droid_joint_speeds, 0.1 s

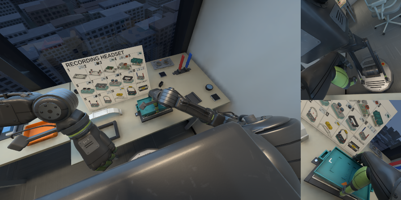R joints 13 35 -39 130 9 -89 49, 385 -152 69, 0 -1 -100, 100 3 0, 96, tips 16 -10 124, 20 104 125, 4 102 126, -12 102 121, -28 98 105. L joints 99 43 -104 140 124 -67 -75, 169 111 212, 0 0 -100, 95 33 0, 14, tips 15 -26 124, 15 -67 125, 6 -44 74, -10 -40 66, -22 -39 59. Torso joints 448. Base. Head -20 58. Camera 87 -23 622, 50 -18 -85, -34 -94 0

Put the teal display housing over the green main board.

[-0.01, 0.03, 0.02, 0.00, 0.02, 0.03, 0.00, 0.14, 0.000, 0.000, 0.000, 0.000, 0.000, 0.000, 0.000, 0.000, 0.000, 0.000, 0.000, 0.000, 0.000, 0.000, 0.000, 0.00, 0.00, 0.00, 0.00, 0.00, 0.00, 0.00, 0.85, 0.000, 0.000, 0.000, 0.000, 0.000, 0.000, 0.000, 0.000, 0.000, 0.000, 0.000, 0.000, 0.000, 0.000, 0.000, 0.000, 0.000, 0.000, 0.00, 0.00, 0.00]
